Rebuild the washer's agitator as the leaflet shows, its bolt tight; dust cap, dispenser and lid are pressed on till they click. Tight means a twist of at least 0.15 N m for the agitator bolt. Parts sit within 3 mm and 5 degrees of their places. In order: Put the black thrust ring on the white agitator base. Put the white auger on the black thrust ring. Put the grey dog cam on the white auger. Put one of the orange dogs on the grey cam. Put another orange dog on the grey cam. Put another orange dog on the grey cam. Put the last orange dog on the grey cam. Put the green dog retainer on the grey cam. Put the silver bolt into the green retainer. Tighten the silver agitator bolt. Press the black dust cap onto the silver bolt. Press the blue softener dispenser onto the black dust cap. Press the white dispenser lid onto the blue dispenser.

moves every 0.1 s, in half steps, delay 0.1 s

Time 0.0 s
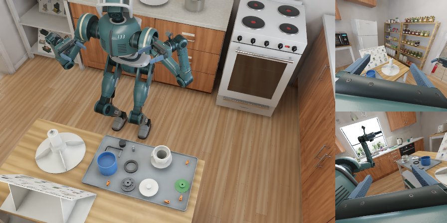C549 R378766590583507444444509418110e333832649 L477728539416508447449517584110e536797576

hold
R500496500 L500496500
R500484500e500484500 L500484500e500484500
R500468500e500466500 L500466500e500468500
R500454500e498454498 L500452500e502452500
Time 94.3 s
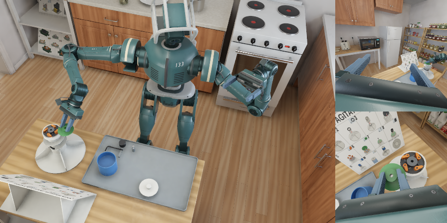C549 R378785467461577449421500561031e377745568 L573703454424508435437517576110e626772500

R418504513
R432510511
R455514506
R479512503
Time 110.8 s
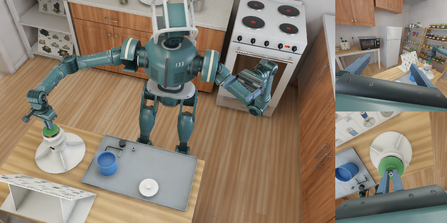C549 R362787471500600500420501560012e379747542 L573703454424508435437517576110e626772500

R498500500500624502500
R498500500500624502500e499496504
R498500500500624502500
R498500500500622500500
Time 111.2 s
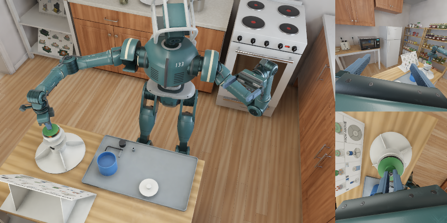C549 R362787471500600499497501600012e379747543 L573703454424508435437517576110e626772500

R498500500500624500500
R500500500502624500500
R500500500502624502500
R500500502500616500500
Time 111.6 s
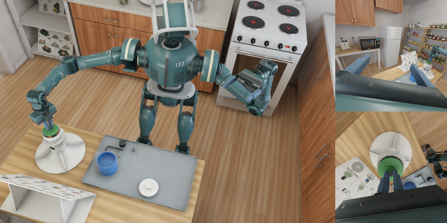C549 R362787470501600500576500565012e379748542 L573703454424508435437517576110e626772500

R500500502500574500500
R500500502500530500500
hold
hold
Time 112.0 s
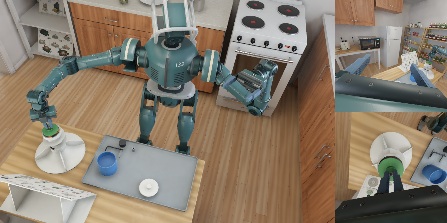C549 R362787470500600499597500525012e379748542 L573703454424508435437517576110e626772500

R500500502500450500510
R500500502500400500500
R500500500500376500500
R500500498500376500500
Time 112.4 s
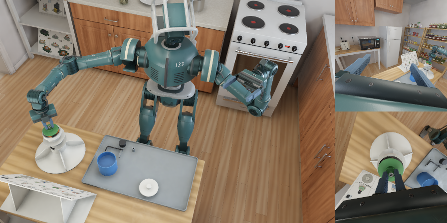C549 R362787471500600499576500565022e379748543 L573703454424508435437517576110e626772500

R500500498500376500500e500494502
R500500500500376500500
R500500500500376500500
R500500500500376500500
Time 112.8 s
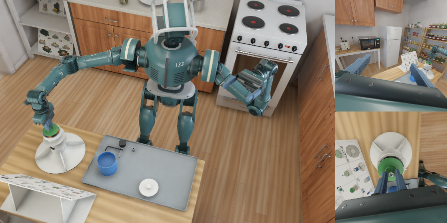C549 R362787471500600499496501600022e379747543 L573703454424508435437517576110e626772500

R500500500500376500500
R500500500500376498500
R500500500500376498500
R500500500500378500500
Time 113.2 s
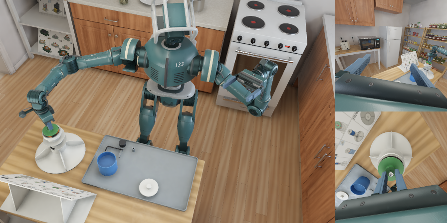C549 R362787471501600500419501559022e379747542 L573703454424508435437517576110e626772500

R500500500498378500500
R500500500500376500500
R500500500500376500500
R500500500500376498500e499492504
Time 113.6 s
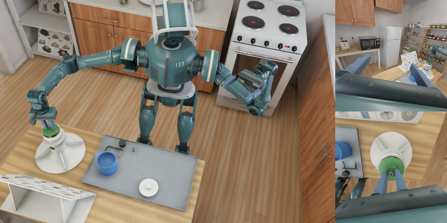C549 R362787471500600500403500474022e379747542 L573703454424508435437517576110e626772500

R500500500500376498500
R500500500500376500500
R500500500500376500500
R500500500500376498500
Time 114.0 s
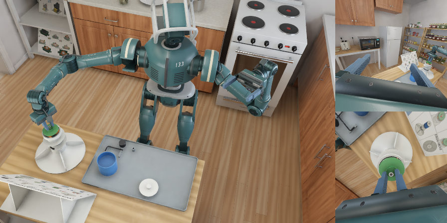C549 R362787471500600500459500409022e379746543 L573703454424508435437517576110e626772500

R500500500500376498500
R500500500500376500500
R500500500500376500500
R500500500500384498500
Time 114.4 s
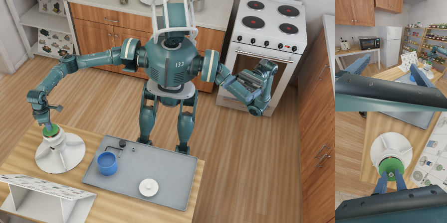C549 R362787471500600500546500411022e379746543 L573703454424508435437517576110e626772500

R500500500500426498500
R500500500500472500500
hold
hold
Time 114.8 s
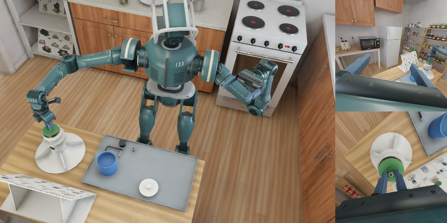C549 R362787471501600500580499440022e379746543 L573703454424508435437517576110e626772500

hold
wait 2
R498500502
hold
R500500500
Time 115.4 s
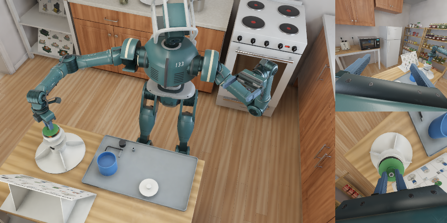C549 R362787471500600500580499439022e379746543 L573703454424508435437517576110e626772500

hold
R500500500500508500478
R500500500500550500500
R500500500500594500500
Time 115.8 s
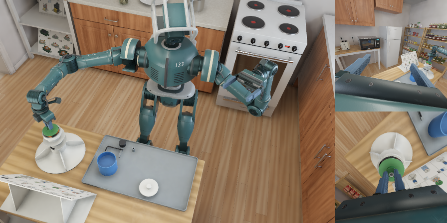C549 R362787471501600500570499429013e379746543 L573703454424508435437517576110e626772500

R500500500500618500500
R500500500500624502500e499498504
R498500502502624502500
R498500502502624500500
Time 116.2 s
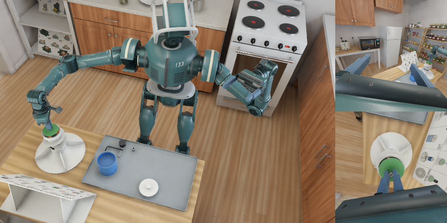C549 R362787471500600499491499400012e379746543 L573703454424508435437517576110e626772500

R498500502500624500500
R500500502500624502500
R500500502502624502500
R500500502502624500500
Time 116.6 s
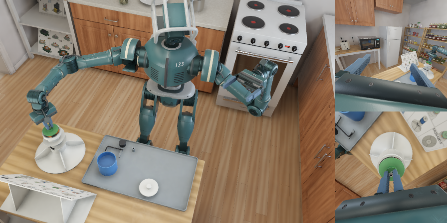C549 R362787471500600500417500445012e379747543 L573703454424508435437517576110e626772500

R500500502500624500500e498496500
R500500502500624500500
R500500502500624500500
R500500502502624500500
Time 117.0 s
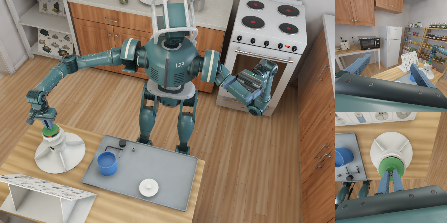C549 R362787471501600499405501531012e379747543 L573703454424508435437517576110e626772500

R500500502502624500500
R500500502502624500500
R500500502502624502500
R500500502502624502500
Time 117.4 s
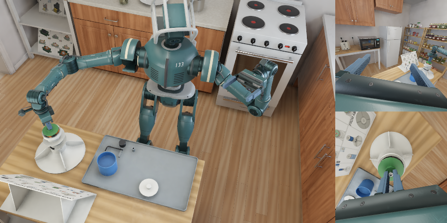C549 R362787471501600499465501594012e379747543 L573703454424508435437517576110e626772500

R500500502502624500500
R500500502500624500500
R500500502500624500500e499498504
R500500502502624500500
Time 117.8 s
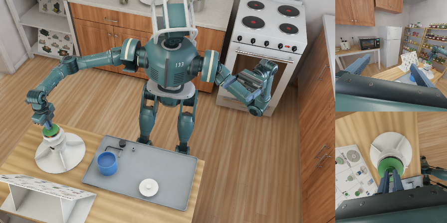C549 R362787471501600499551501586012e379748543 L573703454424508435437517576110e626772500

R500500500502624500500
R500500500502614500500
R500500500500574500500
hold
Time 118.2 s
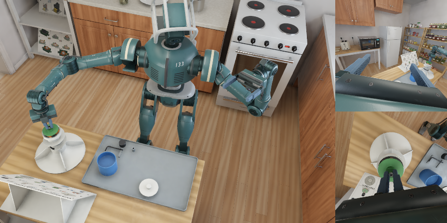C549 R362787471501600499596500528012e379748542 L573703454424508435437517576110e626772500

hold
hold
R500500500500450500510
R500500500500400500500
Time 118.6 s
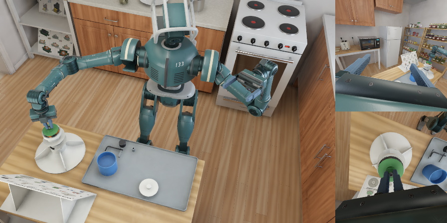C549 R362787471501600499593500537012e379748542 L573703454424508435437517576110e626772500

R500500500500378500500
R500500500500376500500
R500500500500376500500
R500500500500376500500e498492500
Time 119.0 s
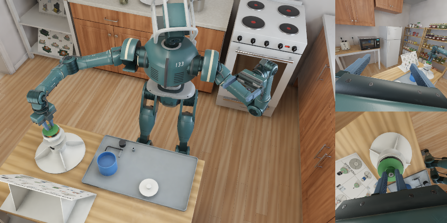C549 R362787471500600500530500596022e379748542 L573703454424508435437517576110e626772500

R500500500500376498500
R500500500500376498500
R500500500500376500500
R500500500498376500500
